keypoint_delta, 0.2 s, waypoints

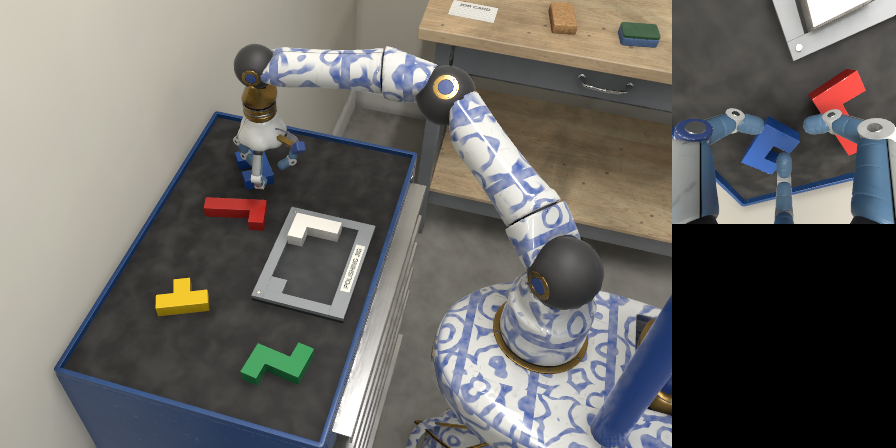R -124 998 1004, 1 100 -1, -93 1 -36, 48, tips 0 -32 132, 28 16 133, -28 16 133. Base. Camera 1053, 1 75 66, 100 -1 0

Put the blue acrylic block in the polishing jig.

R487508517494501520501501489i500500500m500500500 B500500500
